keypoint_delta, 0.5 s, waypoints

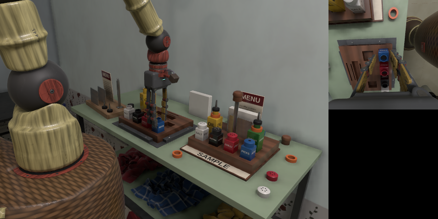R -21 375 860, 0 100 0, -71 0 -70, 46. Base. Camera 460, 0 37 93, 100 -1 0

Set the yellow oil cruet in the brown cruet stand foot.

R483444576507500508490500491 B500500500
